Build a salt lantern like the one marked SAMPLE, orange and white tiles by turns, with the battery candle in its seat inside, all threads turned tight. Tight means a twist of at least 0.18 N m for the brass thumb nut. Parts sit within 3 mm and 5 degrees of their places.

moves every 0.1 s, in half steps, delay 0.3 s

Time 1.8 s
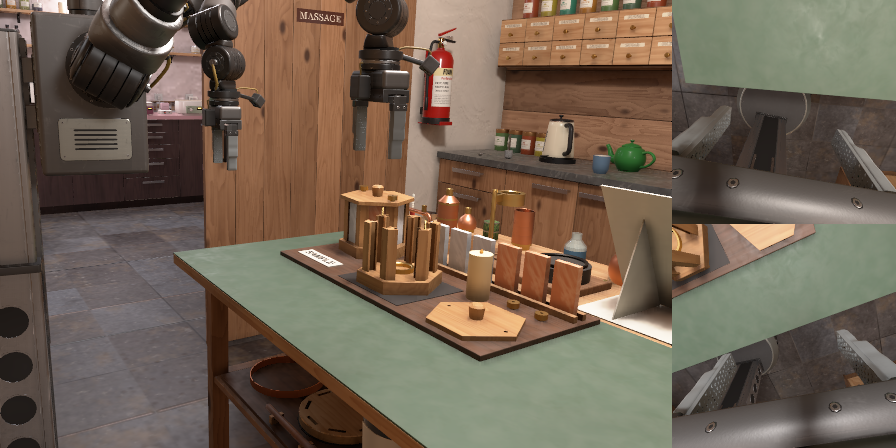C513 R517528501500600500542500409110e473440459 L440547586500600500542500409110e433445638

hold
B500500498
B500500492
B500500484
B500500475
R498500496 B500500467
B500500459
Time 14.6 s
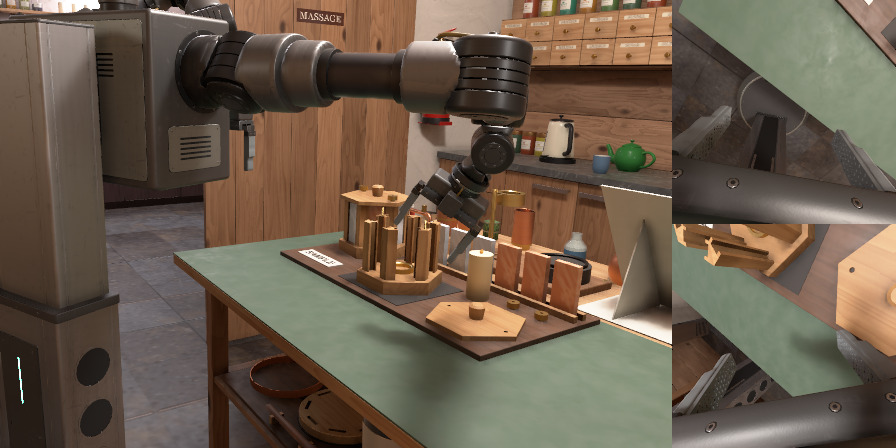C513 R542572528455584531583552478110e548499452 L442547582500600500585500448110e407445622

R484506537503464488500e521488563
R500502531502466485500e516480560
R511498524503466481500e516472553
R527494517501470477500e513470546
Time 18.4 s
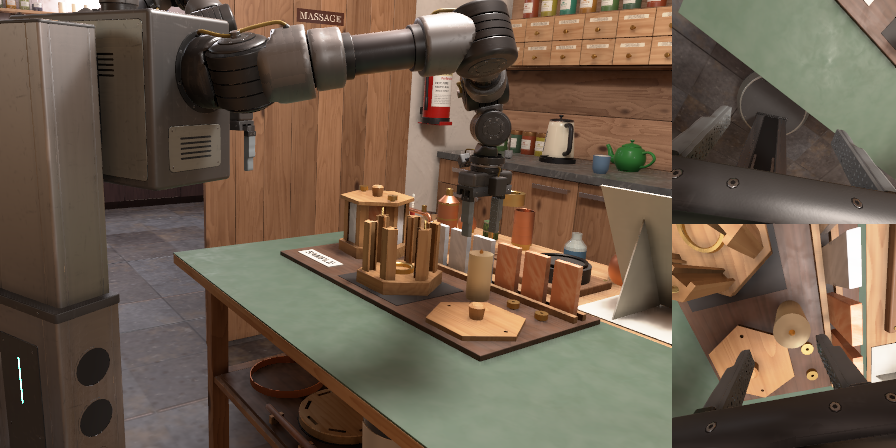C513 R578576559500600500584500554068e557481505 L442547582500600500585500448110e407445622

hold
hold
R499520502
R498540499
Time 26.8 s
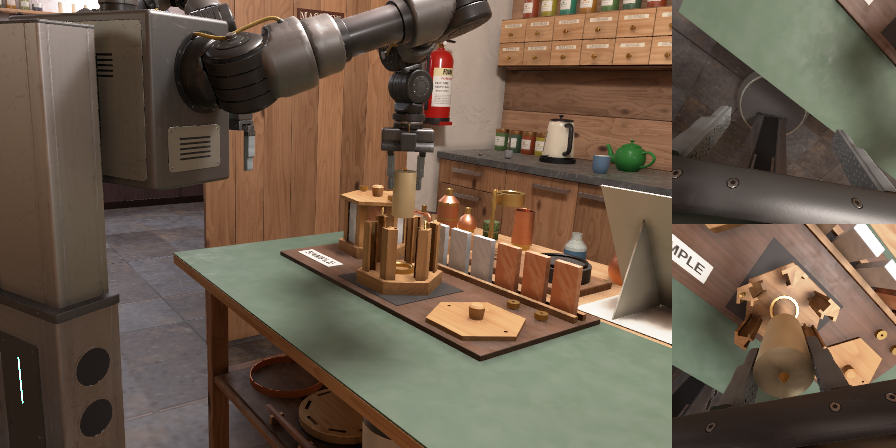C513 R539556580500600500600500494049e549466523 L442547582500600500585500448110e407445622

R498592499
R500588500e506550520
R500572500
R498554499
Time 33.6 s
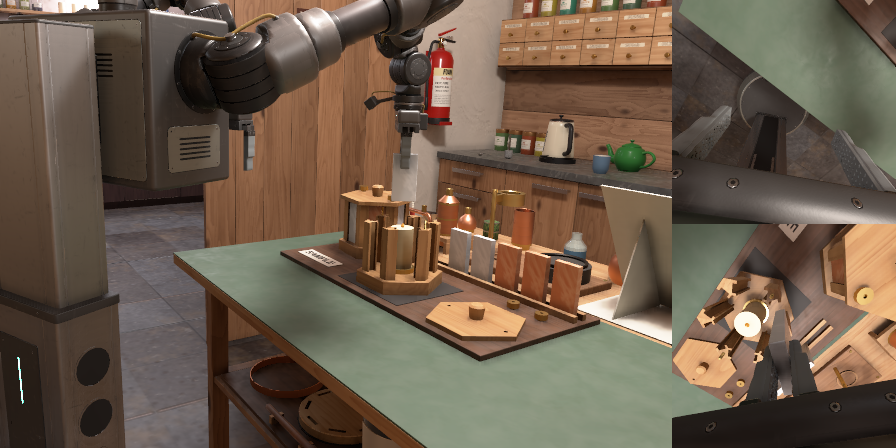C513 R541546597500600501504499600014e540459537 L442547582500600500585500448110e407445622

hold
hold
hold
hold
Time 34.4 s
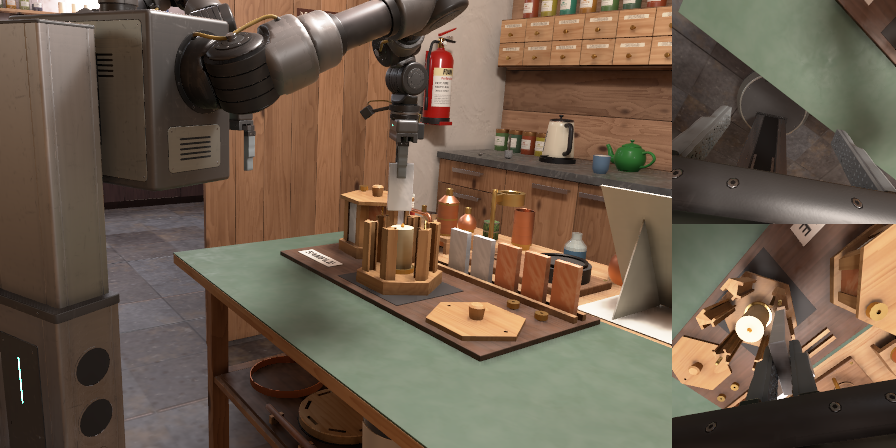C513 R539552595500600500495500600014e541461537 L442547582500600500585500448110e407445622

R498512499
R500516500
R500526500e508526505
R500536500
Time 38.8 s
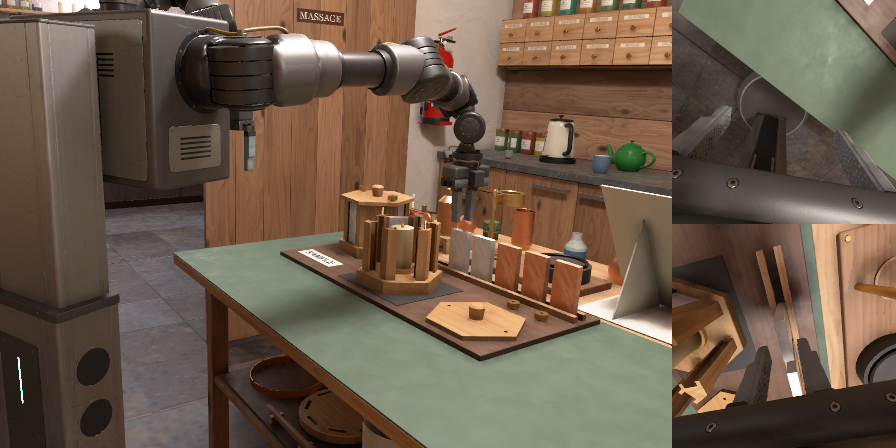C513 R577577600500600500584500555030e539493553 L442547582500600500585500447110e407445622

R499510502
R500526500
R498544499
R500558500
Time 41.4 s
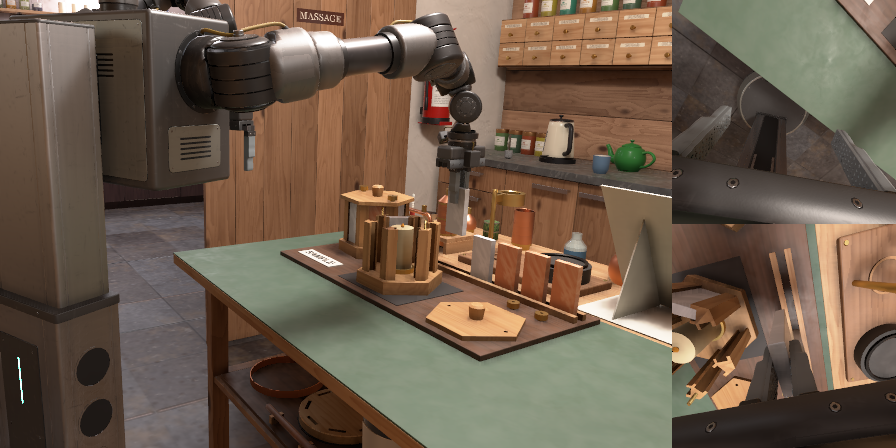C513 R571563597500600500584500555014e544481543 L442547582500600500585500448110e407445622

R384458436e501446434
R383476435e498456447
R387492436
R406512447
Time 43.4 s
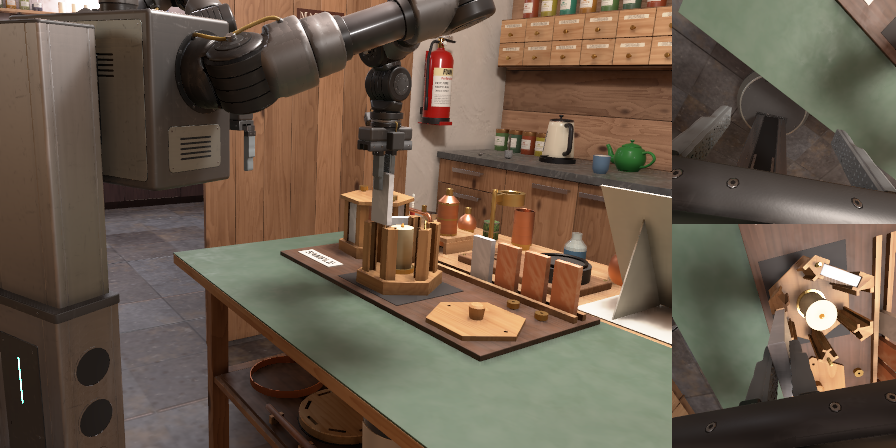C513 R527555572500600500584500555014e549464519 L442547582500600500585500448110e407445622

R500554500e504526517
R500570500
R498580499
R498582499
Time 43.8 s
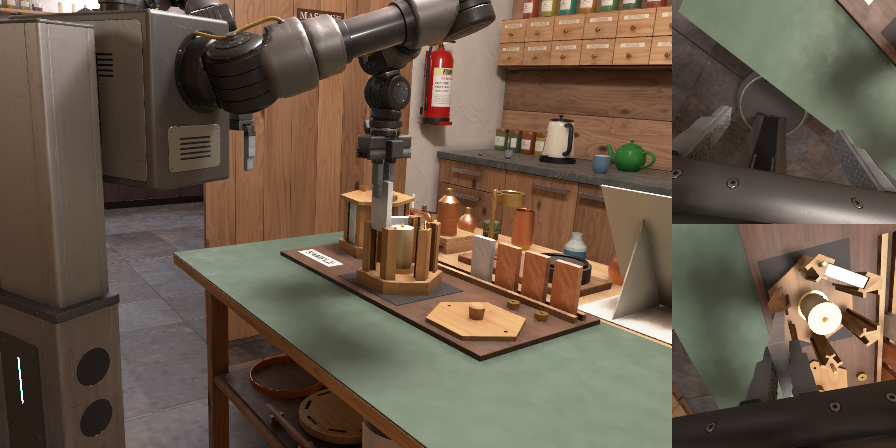C513 R526560572500600500584500555014e550467521 L442547582500600500585500448110e407445622

R500572500
R500554500
R500534500
R498520499
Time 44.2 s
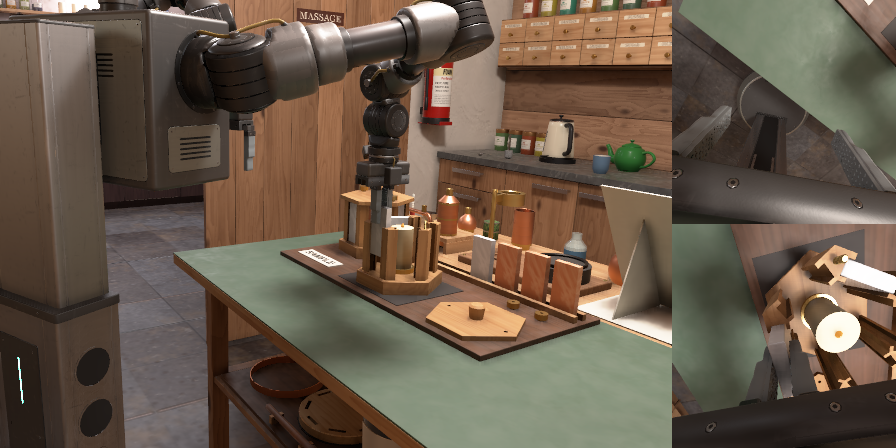C513 R526575572500600500584500555014e552476525 L442547582500600500585500448110e407445622

hold
R500502500
R500500500
hold
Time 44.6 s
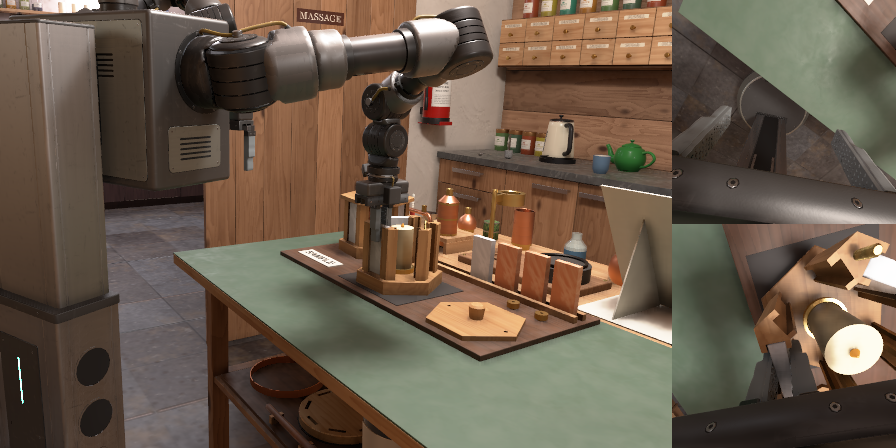C513 R527584572500600500584500555014e552482527 L442547582500600500585500448110e407445622

hold
R500502500500500500516
hold
hold
R500500500
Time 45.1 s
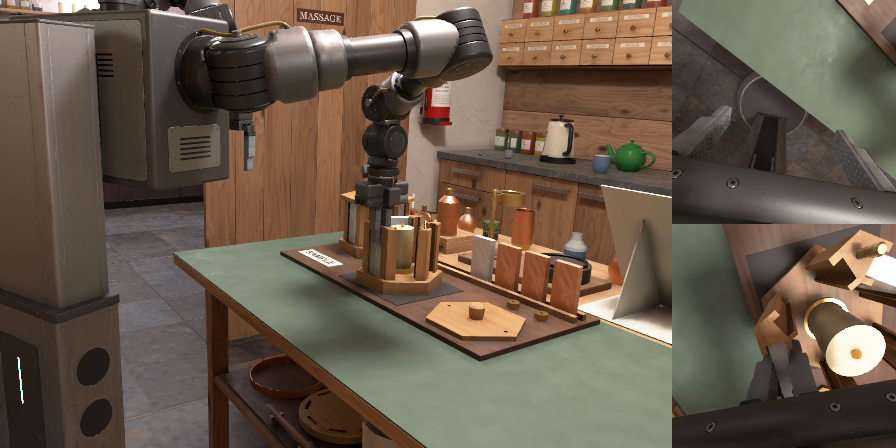C513 R526584572500600500584500555014e552482527 L442547582500600500585500448110e407445622

hold
hold
hold
hold
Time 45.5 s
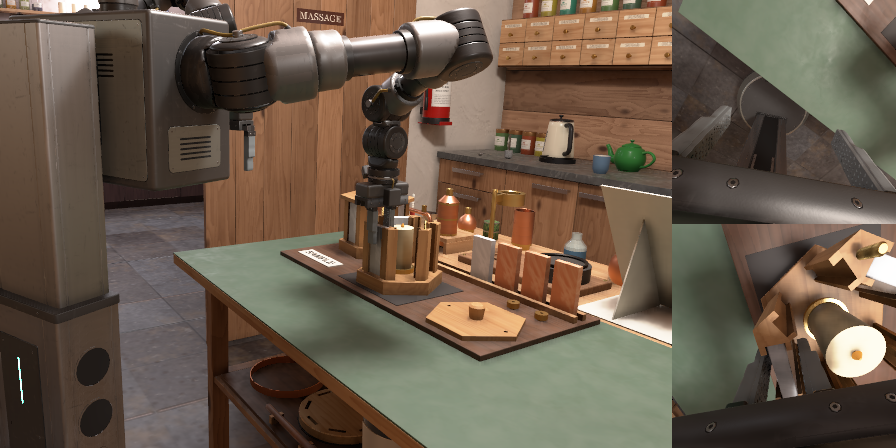C513 R527584572500600500584500555030e552483527 L442547582500600500585500448110e407445622

R500484500
R500466500
R500438500
R500420500
R514416504
R533428507
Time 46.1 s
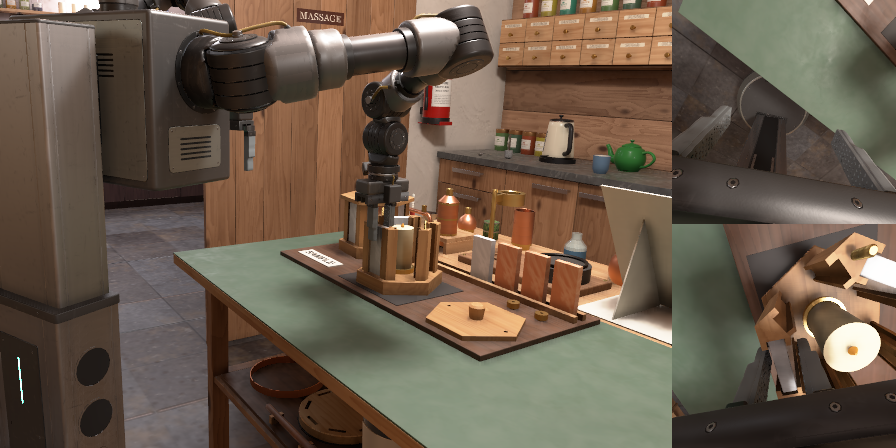C513 R527581572500600500584500555030e552481526 L442547582500600500585500448110e407445622

R571448514
R603464520
R624482524
R629496527
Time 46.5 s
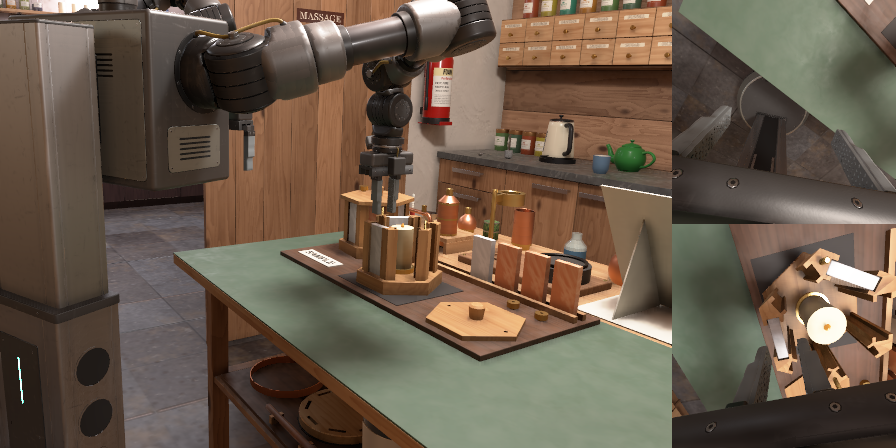C513 R528568572500600500584500555030e552472521 L442547582500600500585500448110e407445622

R632510527e495510530
R634520528e492516547
R631532529e490532557
R625544527e488556571
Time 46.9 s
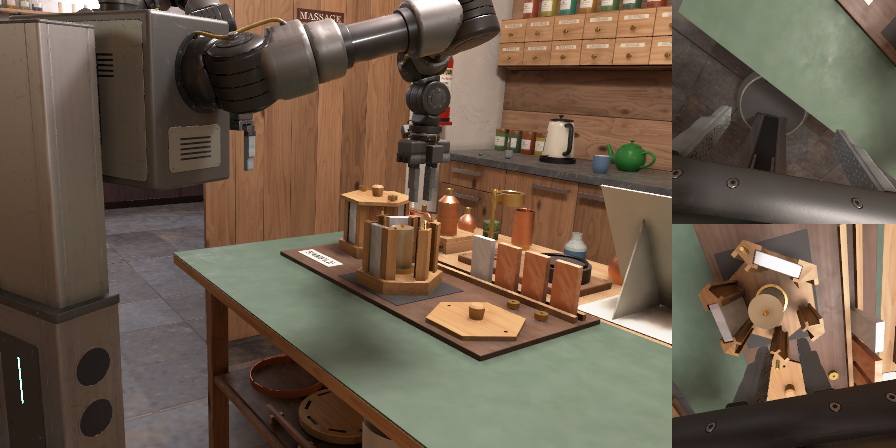C513 R551561577499600500584501555030e552472519 L442547582500600500585500448110e407445622

R605554521e487568570
R579556517e484574566
R546552510
R518540505
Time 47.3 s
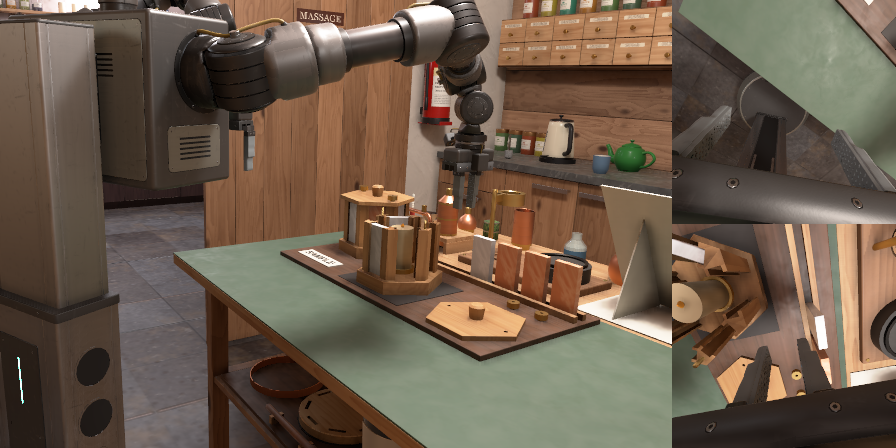C513 R576567582499600500584501555030e550478530 L442547582500600500585500448110e407445622

R504522500
hold
hold
hold
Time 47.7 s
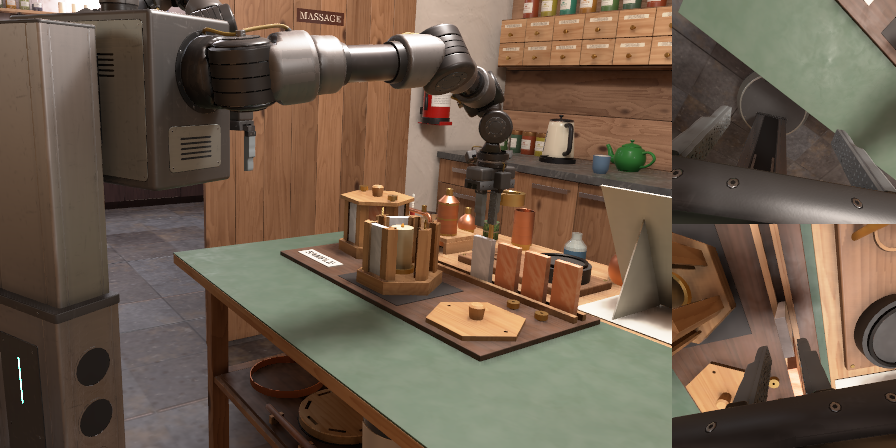C513 R587576584499600500584501555030e547489540 L442547582500600500585500447110e407445622

R499502502
R499510502
R499526502
R500544500
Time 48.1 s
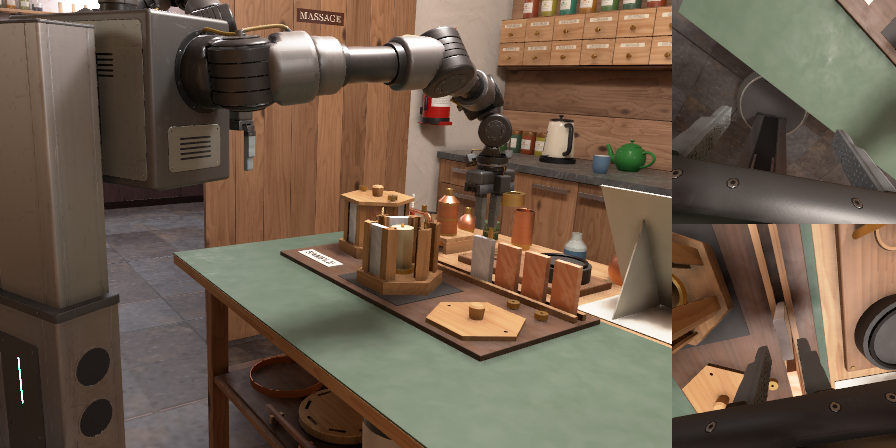C513 R587577584500600500584500555030e548490540 L442547582500600500585500448110e407445622

R500558500e497548508
R500558500
R500544500
R500528500501500498470
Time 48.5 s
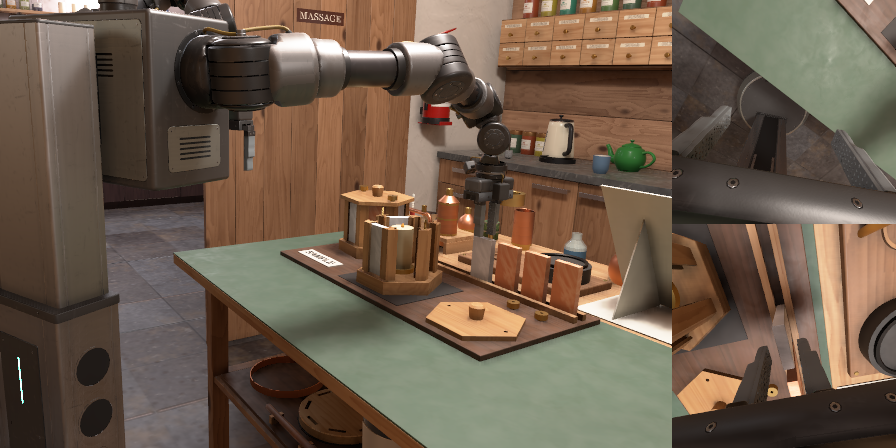C513 R587583585500600500584500555030e547493541 L442547582500600500585500448110e407445622

R498514499
R498506499
R500502500500500500500
hold
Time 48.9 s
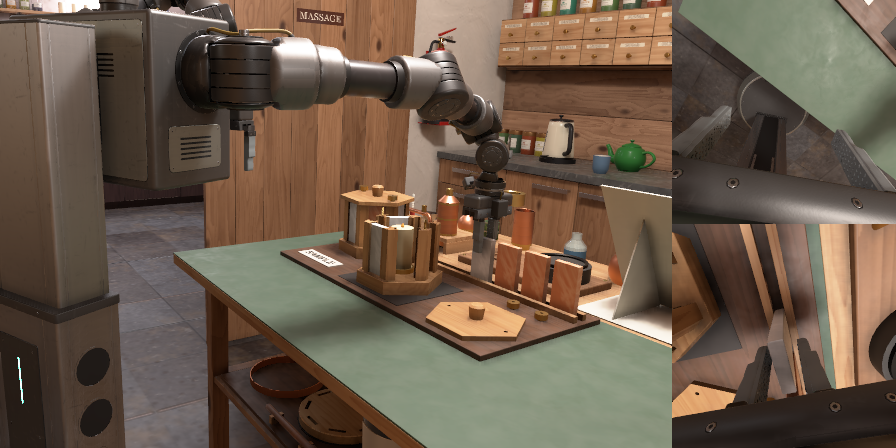C513 R587591585500600500584500555026e547500542 L442547582500600500585500448110e407445622

hold
hold
hold
R500486500
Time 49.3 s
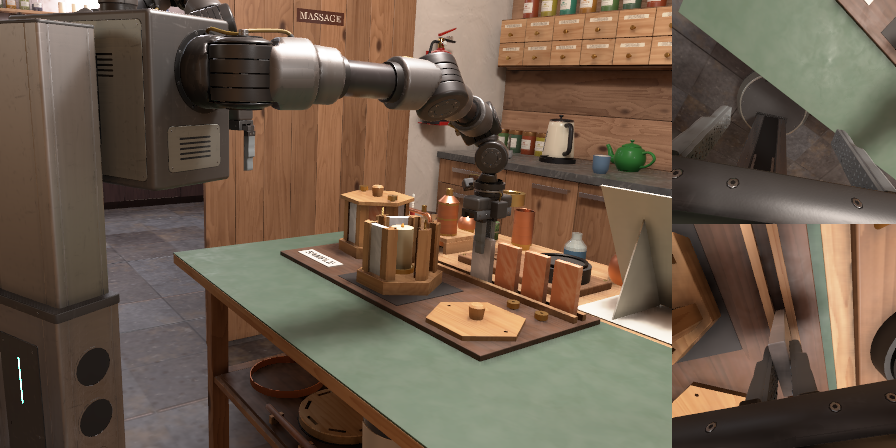C513 R587592585500600500584500555014e547501542 L442547582500600500585500448110e407445622

R500466500
R500438500500502500500
R492416497500506500500
R472400492500524500500
R450394485500542500500e521422437
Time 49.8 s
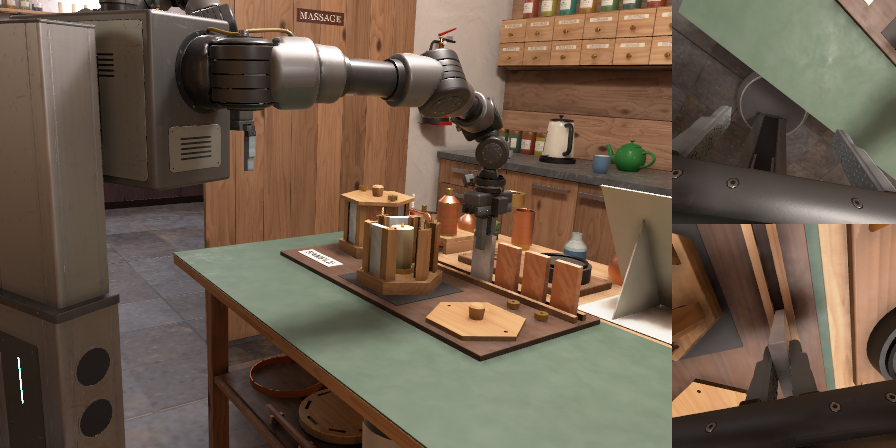C513 R587588585500600500584500555014e547499541 L442547582500600500585500448110e407445622

R432396476500560500500e519416425
R420400473500568500500e510412428
R411408469499576502500e501414434
R408416470501580503500e496424443
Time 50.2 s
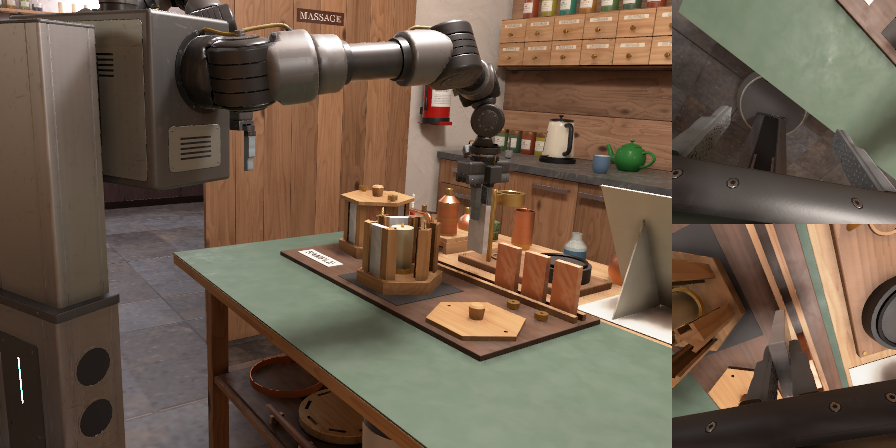C513 R581569583501600500593499538014e550487533 L442547582500600500585500448110e407445622

R411430469501578503500e493436451
R420446473499572502500e491448461
R438476478499554502500e492466479
R459504486499536502500e498488489
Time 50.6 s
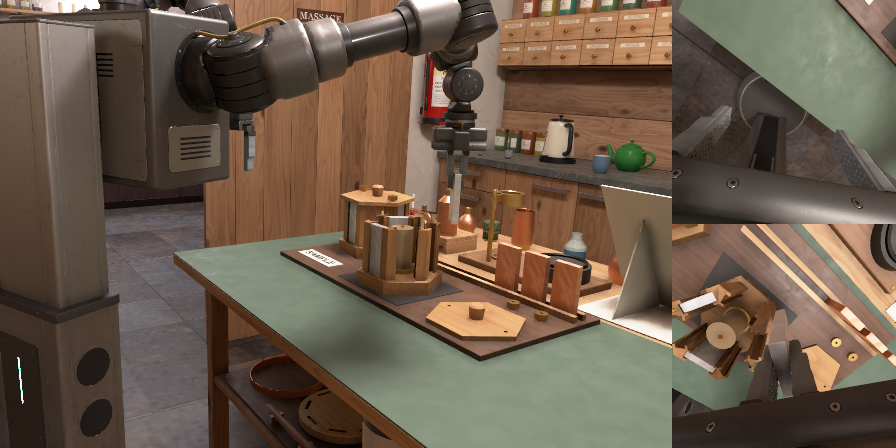C513 R565552577501600501599499488014e551470520 L442547582500600500585500448110e407445622

R478526493499518502500e502506497
R491530499499508502500
R498520499
hold
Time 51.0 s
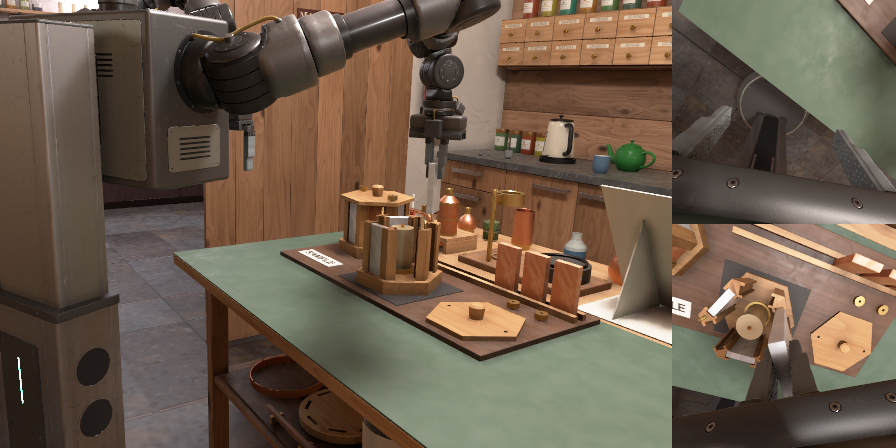C513 R554549573501600500590499456014e550463514 L442547582500600500585500448110e407445622

hold
hold
hold
R499506502
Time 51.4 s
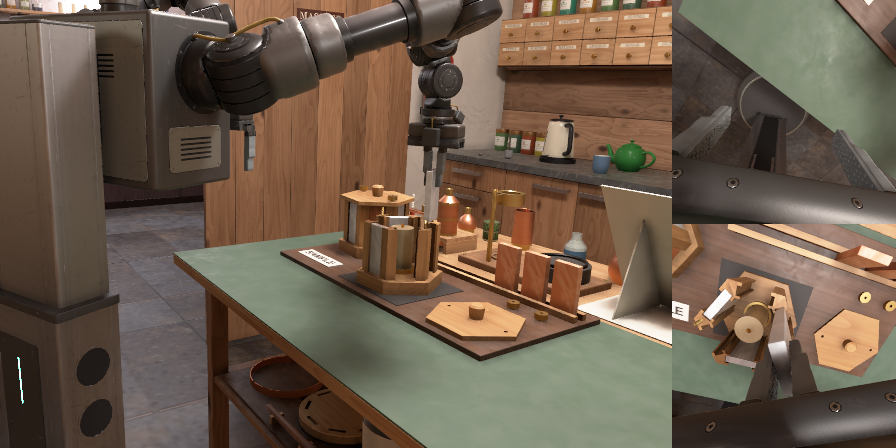C513 R554552573500600499589500454014e551465515 L442547582500600500585500448110e407445622

R500512500
R500516500
R498514499
R498514499
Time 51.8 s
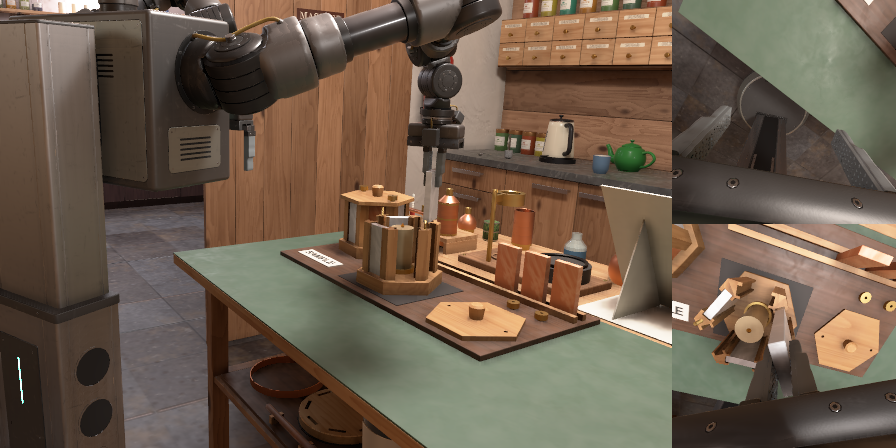C513 R553553573500600499589500455014e551466515 L442547582500600500585500448110e407445622

R498516499502500501500
R500524500
R500536500
R500556500
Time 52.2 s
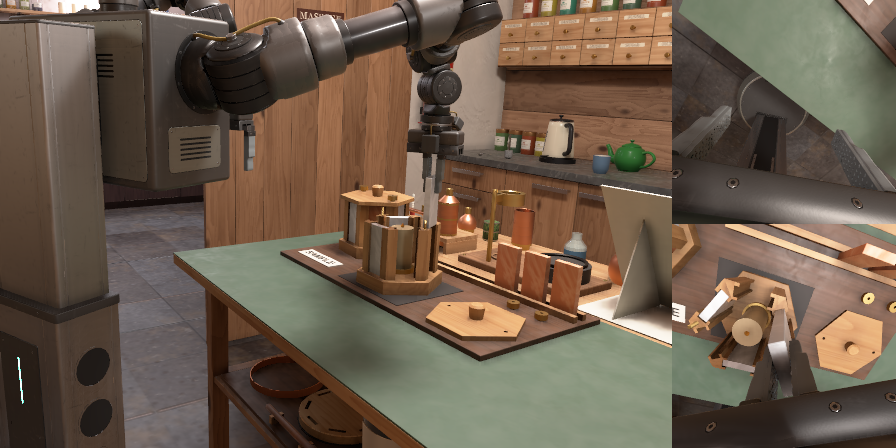C513 R554556573500600499589499455014e552467515 L442547582500600500585500448110e407445622

R499570502
R499580502
R500580500e511556509
R500570500
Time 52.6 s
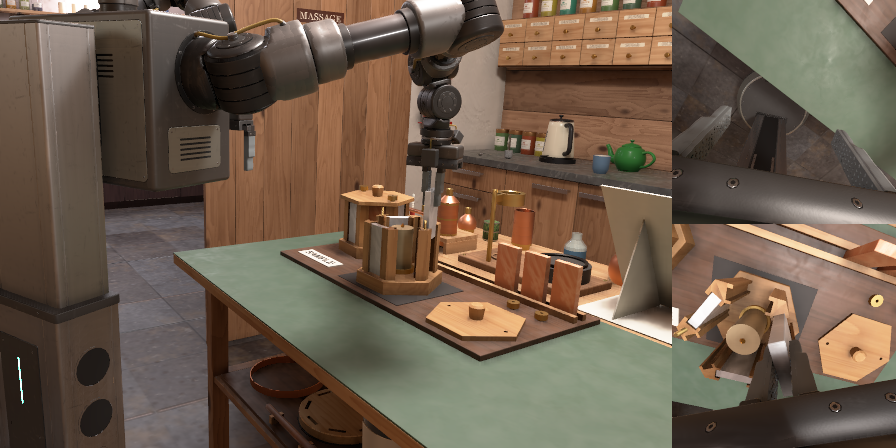C513 R554565573500600500589500455014e553472516 L442547582500600500585500448110e407445622

R500554500
R498536499
R497520501
R497508501
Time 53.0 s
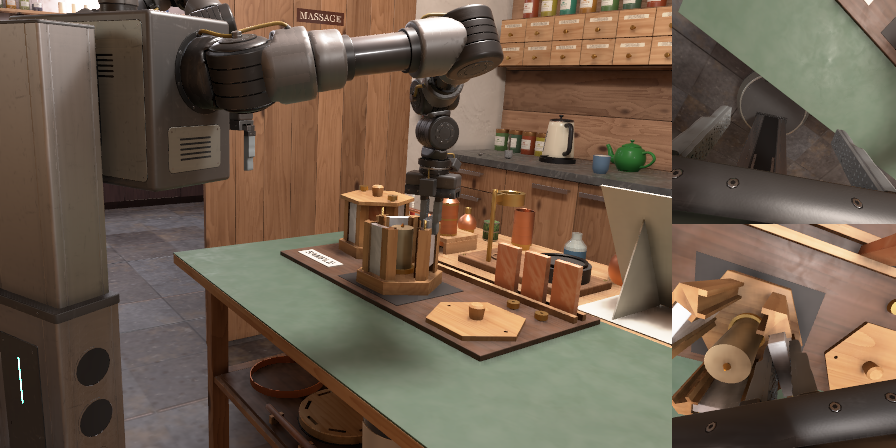C513 R554580573500600500589500455014e555482518 L442547582500600500585500448110e407445622

hold
hold
hold
R500502500500500500516
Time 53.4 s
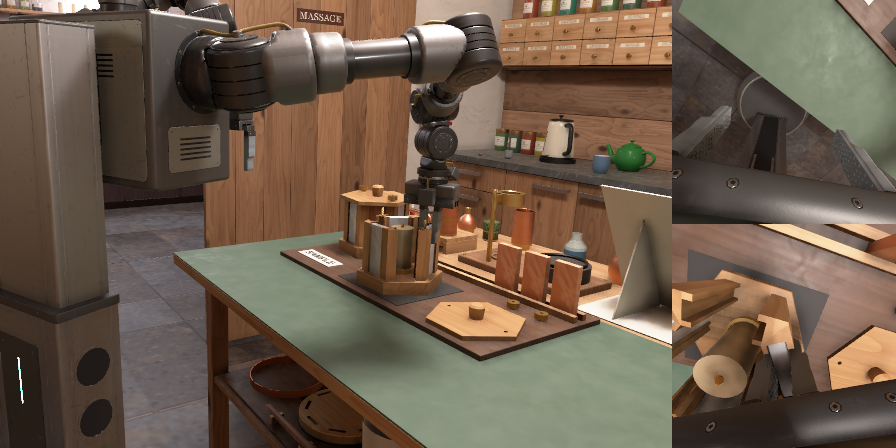C513 R554584573500600500589500455014e555485519 L442547582500600500585500448110e407445622

hold
hold
hold
hold
hold
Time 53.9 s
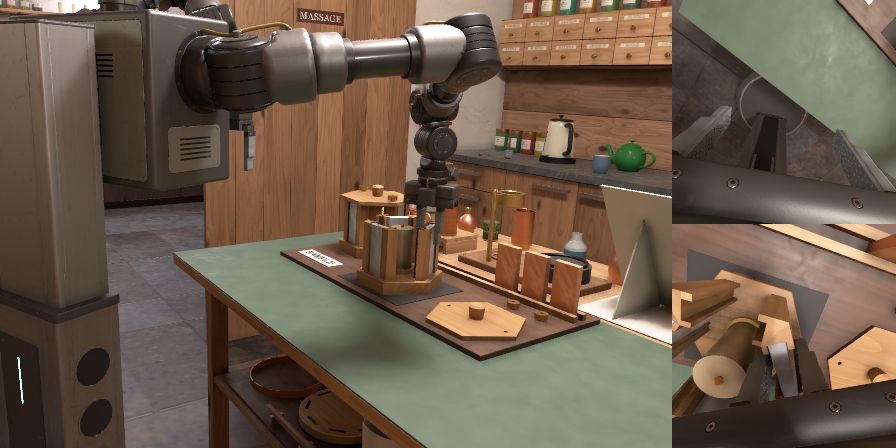C513 R553584573500600500589500455030e555485519 L442547582500600500585500448110e407445622

R500484500
R500466500
R500436500
R501418498500498500500
R513416499500490500500e494450484
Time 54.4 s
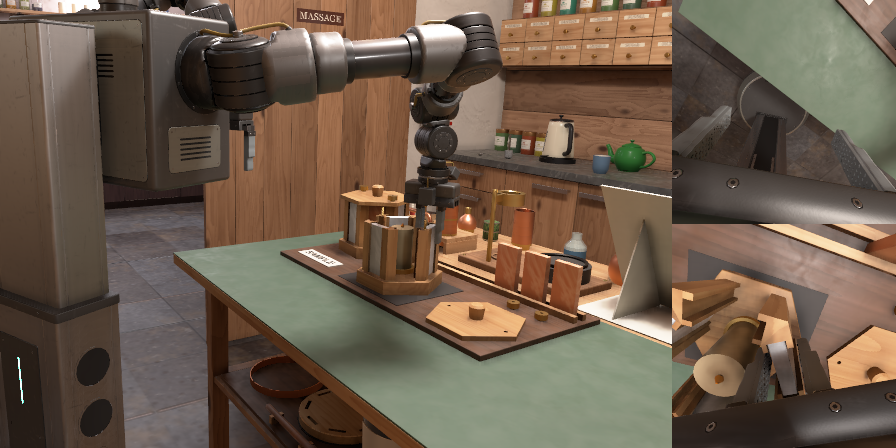C513 R554582573500600500589500455030e555485519 L442547582500600500585500448110e407445622

R533432497500478500500e492456490
R565452494498456499500
R594470491498436499500
R613492489499424502500
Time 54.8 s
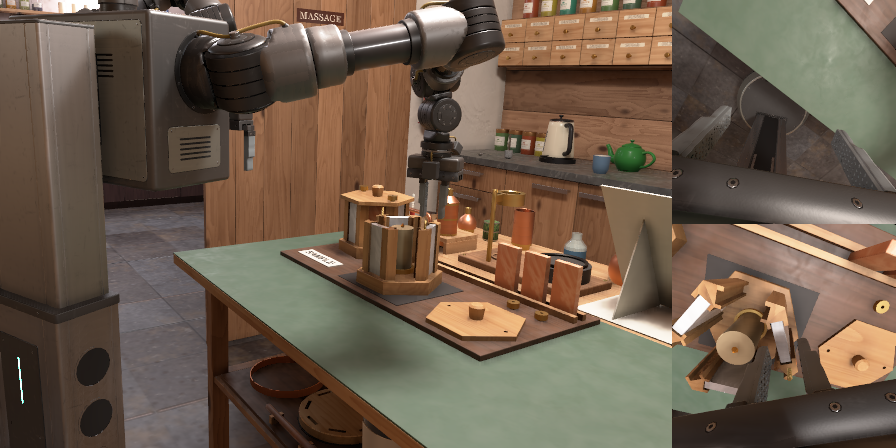C513 R554569573500600500590500457030e554478516 L442547582500600500585500448110e407445622

R619506488500418500500
R618524489501418498500e500532538
R613538489499422497500e499554549
R595554489498434499500e498570556
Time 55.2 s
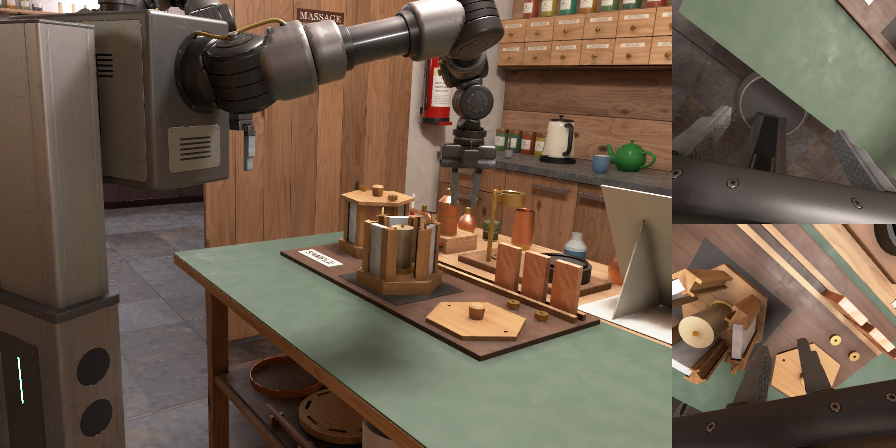C513 R573563571499600500600501500030e553473516 L442547582500600500585500448110e407445622

R571560493499450497500e496566547
R540554497501470498500e498554529
R515542498
R502522501
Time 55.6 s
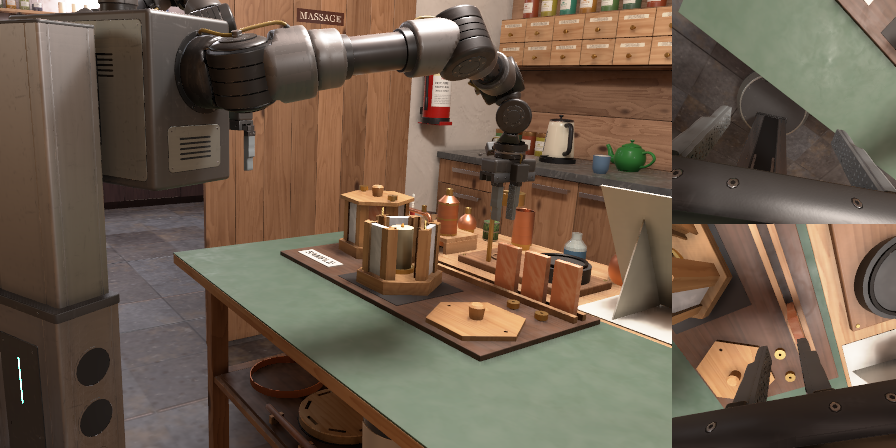C513 R594570569499600500588501547030e553482525 L442547582500600500585500448110e407445622

hold
hold
hold
hold
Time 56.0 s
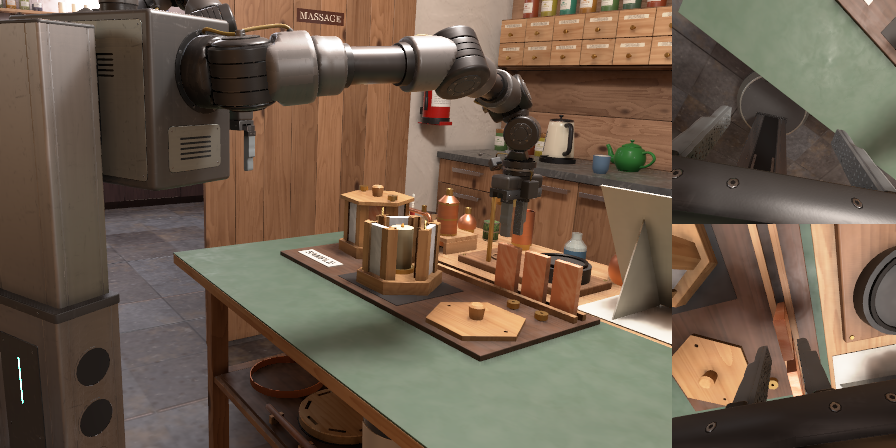C513 R597577569500600500584500554030e552490529 L442547582500600500585500448110e407445622

R498518499
R498536499
R498554499e500548507
R502558501e498548511
R501552498
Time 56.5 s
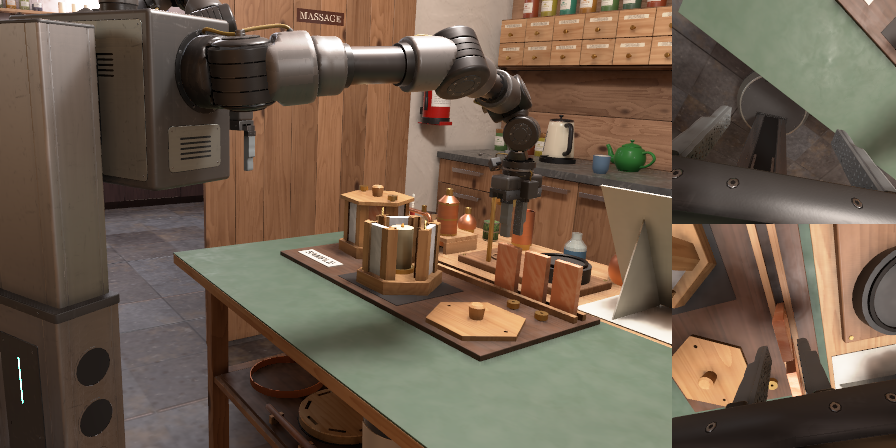C513 R597578569500600500584500554030e552490529 L442547582500600500585500448110e407445622

R500538500500498500470
R497520501
R497510501
R500504500
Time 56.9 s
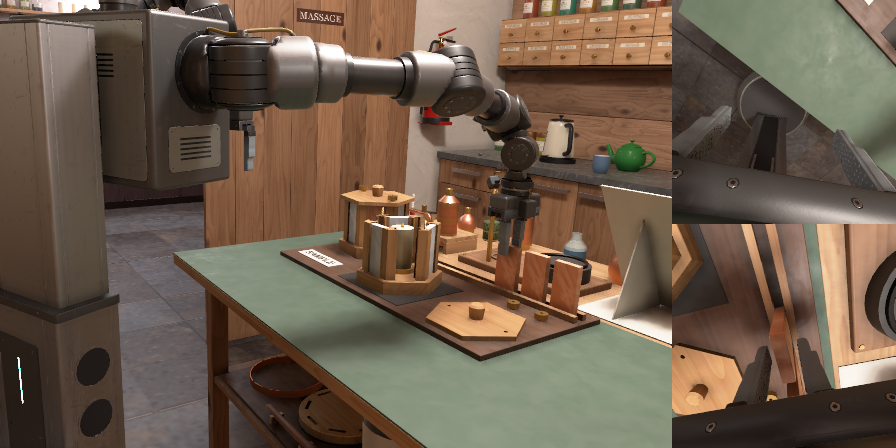C513 R597589569500600500584500554030e552499531 L442547582500600500585500448110e407445622

hold
hold
hold
hold
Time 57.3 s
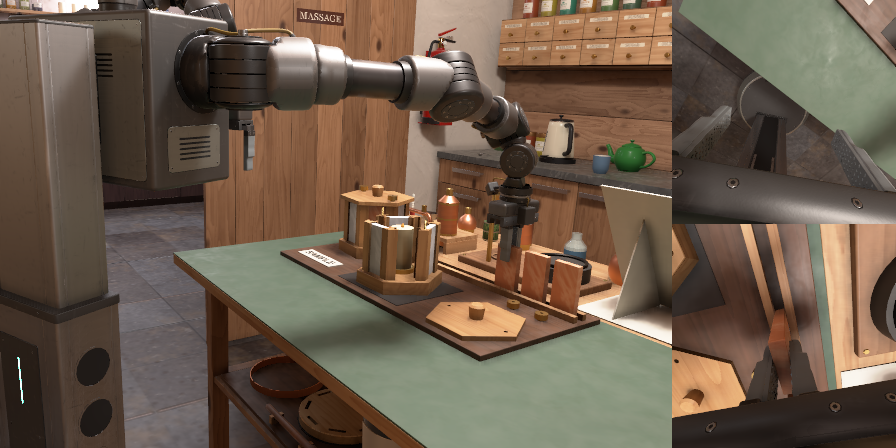C513 R597591569500600500584500555014e552500532 L442547582500600500585500448110e407445622

R500488500
R500468500
R496432502500502500500
R486402503500506500500
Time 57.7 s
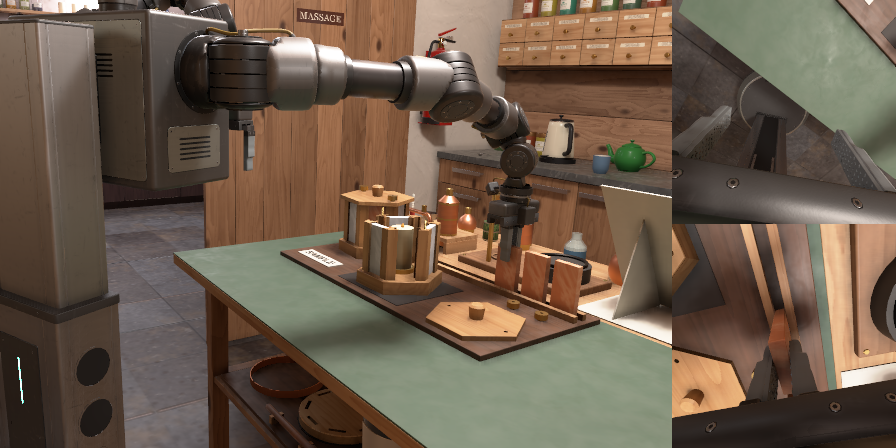C513 R597591569500600500584500555014e552501532 L442547582500600500585500448110e407445622

R461386509500516500500
R434386515500526500500
R410398523500536500500e501418461
R395408528500544500500e493416470
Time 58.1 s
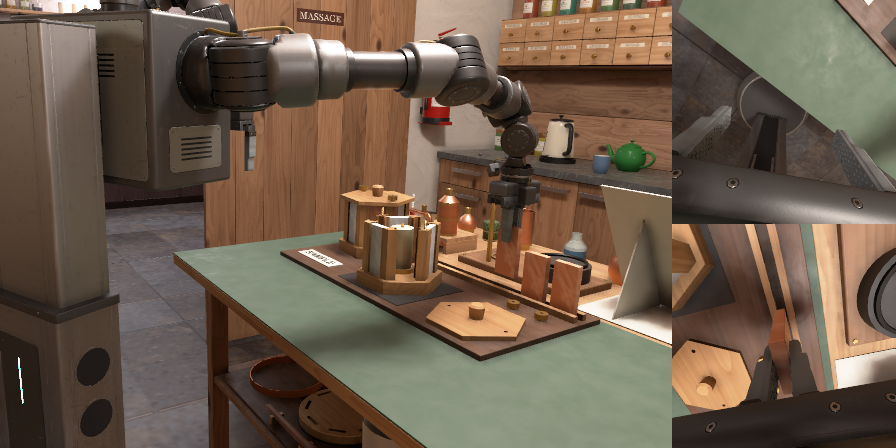C513 R596578570500600500585500552014e553493529 L442547582500600500585500448110e407445622

R381420531499550502500e486418481
R374430531499552502500e482428495
R371440532499554502500e478436505
R368448533499554502500e477444514
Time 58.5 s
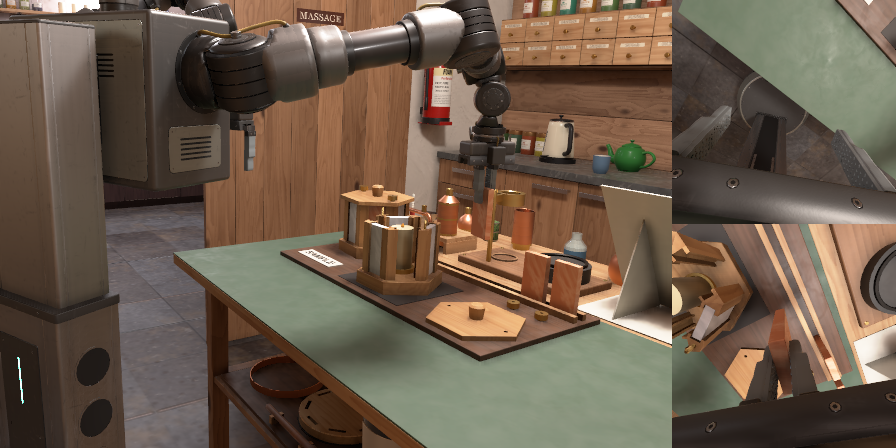C513 R579559574501600500596499530014e553478520 L442547582500600500585500448110e407445622

R367456534501556503500e473450523
R366464536501556503500e470452533
R371478532499554502500e471466538
R385492529499548502500e477484544
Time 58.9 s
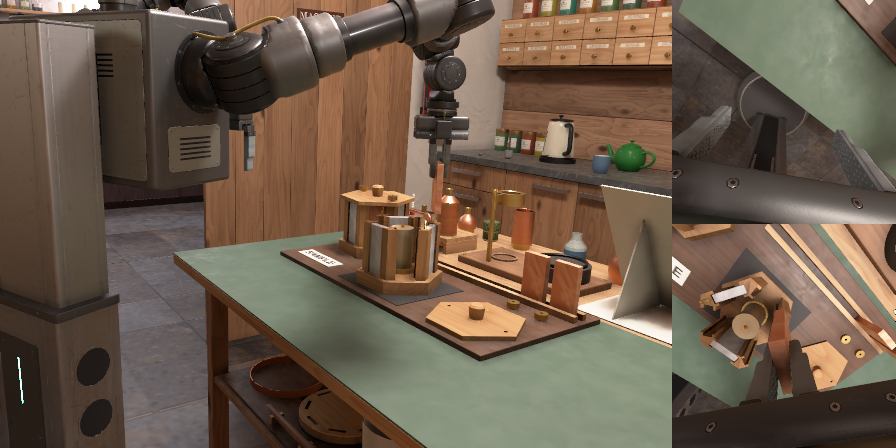C513 R554547580501600500600499494014e549465520 L442547582500600500585500448110e407445622

R413514521499536502500
R446534513501522503500
R475544506501512503500
R492538502
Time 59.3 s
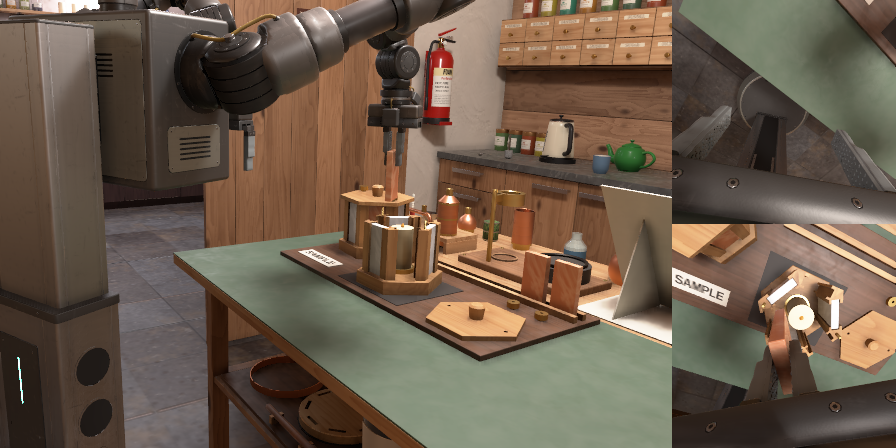C513 R533544585501600500593499464014e544458527 L442547582500600500585500448110e407445622

R497520501
hold
hold
R498498499
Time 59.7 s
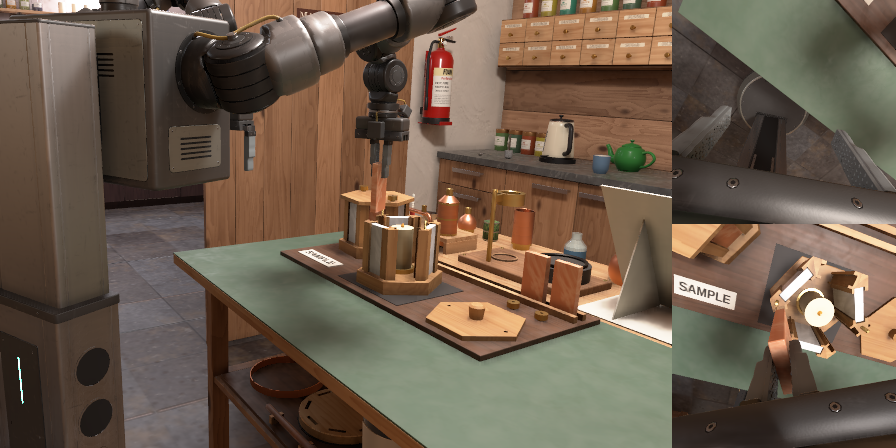C513 R526551587500600500589500454014e544462532 L442547582500600500585500448110e407445622

hold
hold
hold
hold
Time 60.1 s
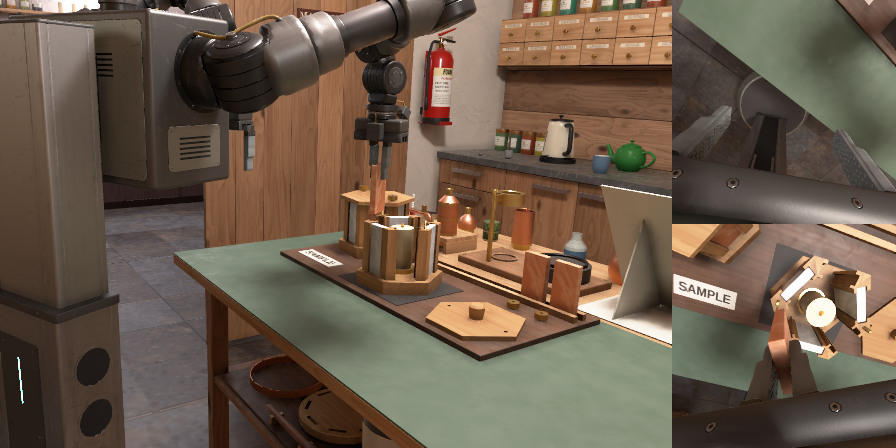C513 R526552587500600500589500454014e544463532 L442547582500600500585500448110e407445622

R500498500
hold
R501500498
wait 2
R498504499
R498512499
